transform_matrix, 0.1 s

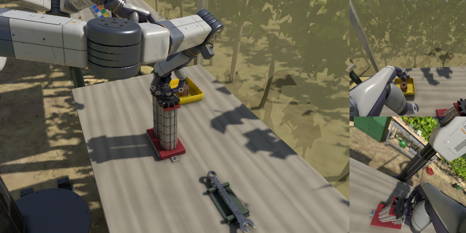R 540 -225 221, 0 0 -100, -97 26 0, 5, tips 18 32 106, 18 60 108, 6 44 71, -10 41 63, -21 39 57. L 575 40 292, 15 -55 -82, -96 -26 0, 69, tips 15 -5 124, 24 -89 126, 6 -89 125, -10 -40 66, -21 -39 59. Base. Camera 274 -877 677, 32 73 -61, 92 -40 1
right matrix: -0.256 -0.967 -0.002 0.540 -0.967 0.256 0.001 -0.225 -0.001 0.002 -1.000 0.221; gripper: 0.005; thumb: 0.018 0.032 0.106; index: 0.018 0.060 0.108; middle: 0.006 0.044 0.071; ring: -0.010 0.041 0.063; little: -0.021 0.039 0.057
left matrix: 0.214 -0.965 0.153 0.575 -0.791 -0.263 -0.552 0.040 0.573 -0.003 -0.819 0.292; gripper: 0.069; thumb: 0.015 -0.005 0.124; index: 0.024 -0.089 0.126; middle: 0.006 -0.089 0.125; ring: -0.010 -0.040 0.066; little: -0.021 -0.039 0.059
base: 0.000 0.000 0.000

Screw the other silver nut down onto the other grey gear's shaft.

right matrix: -0.499 -0.867 -0.002 0.541 -0.867 0.499 0.002 -0.225 -0.001 0.003 -1.000 0.220; gripper: 0.000; thumb: 0.018 0.037 0.104; index: 0.020 0.051 0.104; middle: 0.006 0.044 0.068; ring: -0.010 0.041 0.061; little: -0.020 0.039 0.055
left matrix: 0.214 -0.965 0.153 0.575 -0.791 -0.263 -0.552 0.040 0.573 -0.003 -0.820 0.292; gripper: 0.068; index: 0.024 -0.089 0.125; little: -0.021 -0.039 0.058
